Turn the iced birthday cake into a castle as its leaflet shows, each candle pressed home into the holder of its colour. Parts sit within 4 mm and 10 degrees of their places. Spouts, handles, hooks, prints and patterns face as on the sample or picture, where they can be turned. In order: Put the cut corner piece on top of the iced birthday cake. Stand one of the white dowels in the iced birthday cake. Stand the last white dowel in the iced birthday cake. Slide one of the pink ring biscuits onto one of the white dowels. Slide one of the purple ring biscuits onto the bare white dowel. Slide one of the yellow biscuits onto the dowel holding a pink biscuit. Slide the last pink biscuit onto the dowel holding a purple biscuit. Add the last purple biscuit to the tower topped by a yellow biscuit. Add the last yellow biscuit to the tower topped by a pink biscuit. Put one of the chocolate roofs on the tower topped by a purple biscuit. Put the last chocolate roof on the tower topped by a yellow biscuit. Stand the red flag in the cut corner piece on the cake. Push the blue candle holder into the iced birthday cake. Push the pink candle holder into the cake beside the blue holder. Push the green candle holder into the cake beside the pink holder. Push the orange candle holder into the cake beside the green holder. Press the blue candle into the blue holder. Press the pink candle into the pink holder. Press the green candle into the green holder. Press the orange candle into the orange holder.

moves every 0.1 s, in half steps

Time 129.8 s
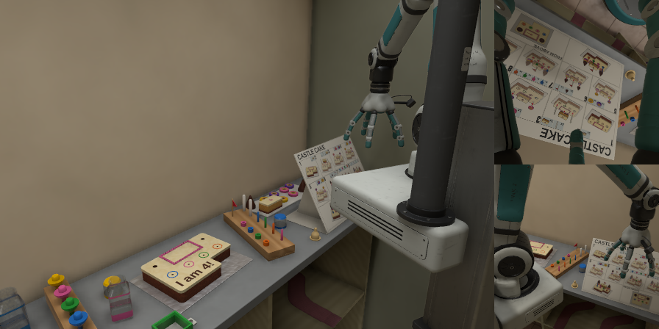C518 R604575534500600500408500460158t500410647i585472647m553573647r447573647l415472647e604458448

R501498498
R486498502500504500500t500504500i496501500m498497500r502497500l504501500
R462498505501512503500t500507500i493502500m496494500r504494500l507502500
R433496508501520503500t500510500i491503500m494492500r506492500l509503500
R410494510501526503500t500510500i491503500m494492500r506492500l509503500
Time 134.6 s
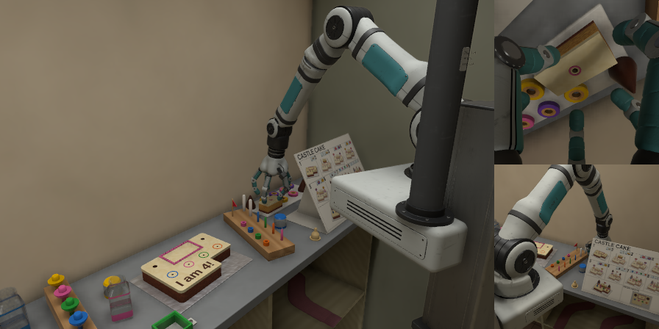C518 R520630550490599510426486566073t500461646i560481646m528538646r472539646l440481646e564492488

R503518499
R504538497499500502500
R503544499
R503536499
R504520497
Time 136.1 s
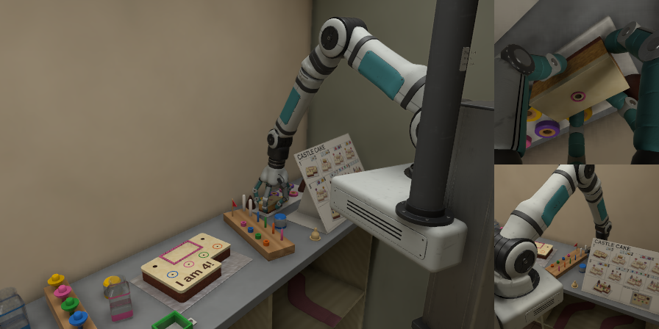C518 R520640550489599509426486566054t500471647i551484646m523531646r478531646l449484646e562498492

Rt500505500i495502500l505502500
Rt500499500i500499500m497496500r503496500l500499500
Rt500503499i496501500m498497499r502496499l504501500
Rt500506497i491502499m496493497r504493497l509502499
Ri491503499m496495498r504495498l509503499
Rm497495498
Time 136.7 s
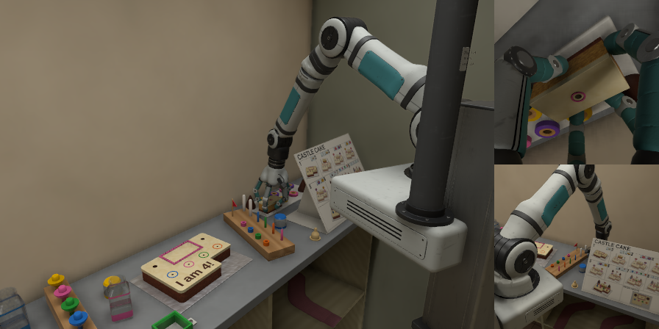C518 R520640550489599509426486566049t500473646i550484647m521529646r480528646l450484647e562498492

Rr503496498
Rr503495498
Ri491502499
R503494499
R503474499
R501448498
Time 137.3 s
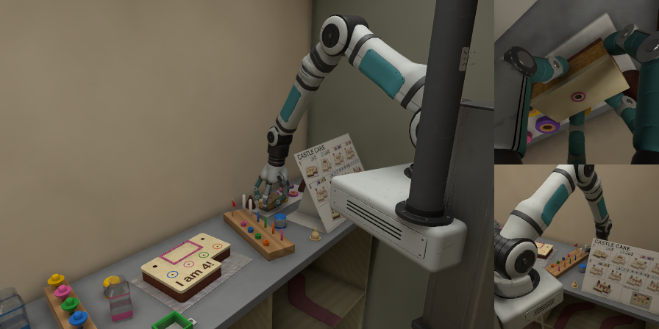C518 R520636550489599509426486566048t500474646i550484647m521528646r480528646l450484647e563496491

R497424492
R490410484499498497500
R474418462
R456438442498498499500l509501499
R445460427498498499500
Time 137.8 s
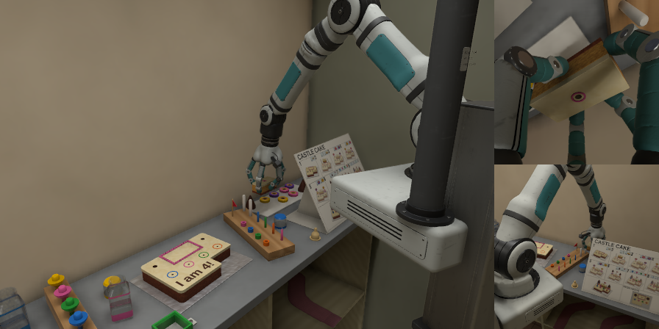C518 R512617540490599509425487565048t500474646i550484647m521528646r480528646l451484647e565483480

R441474423
R440486420498500499500
R440490420496498498500
R440492420
R439492417498498499500
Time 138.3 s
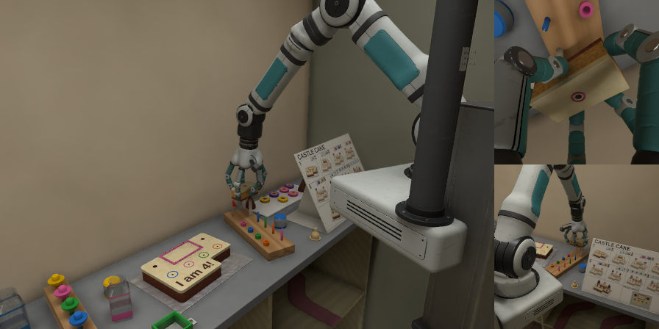C518 R495614518492599507424490564048t500474646i550484647m521528646r480528646l451484647e558480469

R439492417
R440490420498498499500
R440492420
R441492418498498499500
R441492418
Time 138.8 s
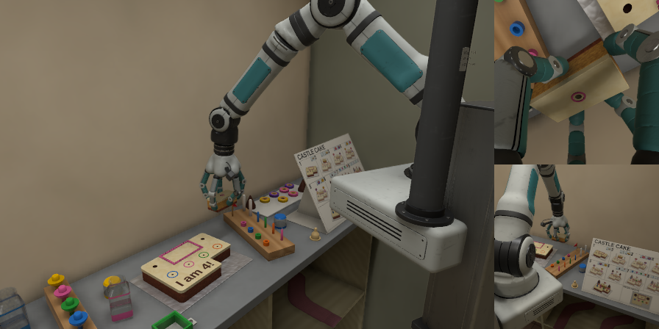C518 R478612496494600506423491563048t500474646i550484647m521528646r480528646l451484647e550481459

R438490419497498501500t500504499i491501499m498495499r502496499
R441494418
R440498420498498499500
R440506420
R442518424498498499500
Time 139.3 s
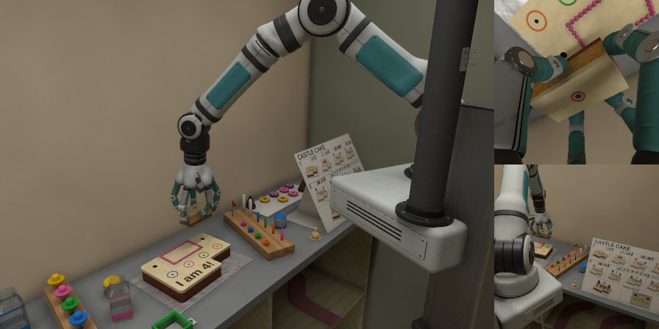C518 R460613474495600505422493562049t500473647i549484647m521528646r479528646l451484647e541485449

R451540433
R460560446
R477560466497498501500
R491548487
R502524496
